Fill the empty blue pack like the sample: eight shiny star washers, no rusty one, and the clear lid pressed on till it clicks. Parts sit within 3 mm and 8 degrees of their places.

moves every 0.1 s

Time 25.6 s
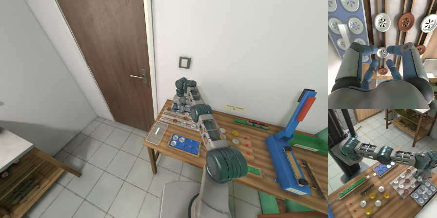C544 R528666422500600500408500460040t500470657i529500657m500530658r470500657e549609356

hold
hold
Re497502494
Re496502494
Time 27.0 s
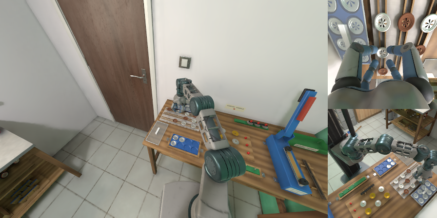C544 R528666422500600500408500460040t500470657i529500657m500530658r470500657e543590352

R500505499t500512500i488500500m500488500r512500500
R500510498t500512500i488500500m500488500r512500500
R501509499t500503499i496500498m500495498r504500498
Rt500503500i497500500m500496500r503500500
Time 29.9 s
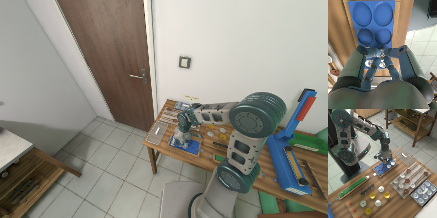C544 R524665340500600500408500460018t500482657i519500657m500519658r481500657e557550299

R500508498
hold
hold
hold
R500501501t500509496i487500493m500486493r513500493
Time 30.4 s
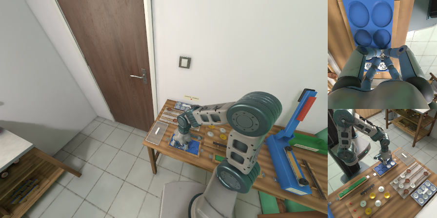C544 R524667340500600500408500460018t500482657i519500657m500519658r481500657e556551300

Rt500502497i495500496m500495496r505500496
Rt500493499i506500499m500506499r494500499
Rt500489500i511500500m500510500r490500500
R500496500t500489501i512500501m500511501r489500501
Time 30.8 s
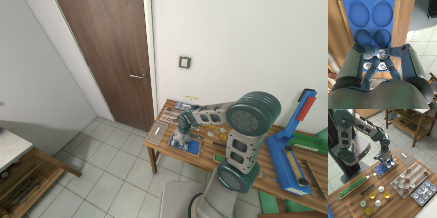C544 R524667340500600500408500460031t500474656i525500656m500524656r475500656e556551300

R501491501t500492502i508500502m500509502r491500502
R503485510t500497501i503500501m500504501r497500501
R505482521t500500501m500501500
R508485534t500501500
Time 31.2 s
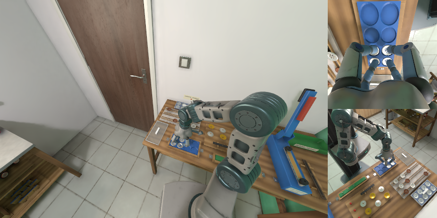C544 R526661346500600500408500460041t500470658i530500658m500530658r470500658e558550299

R511491544
R512496549
R513499550
R513500550
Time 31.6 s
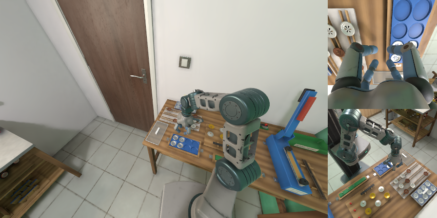C544 R531659367500600499408499460040t500470658i530500658m500530657r470500658e556554310

R512501549
R511504545
R510507539
R507511529
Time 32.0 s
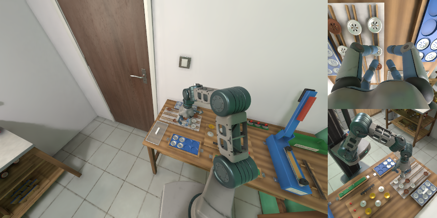C544 R536661385500600499408499460040t500470658i530500658m500530657r470500658e554560324

R504513518
R502510508
R501506502
R500502500
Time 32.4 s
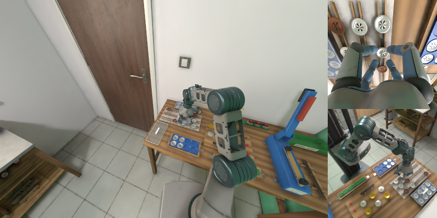C544 R537665388500600500408500460040t500470658i530500658m500530657r470500658e553564329

hold
hold
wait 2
R500506500t500512500i488500500m500489500r512500500
R500511499m500488500
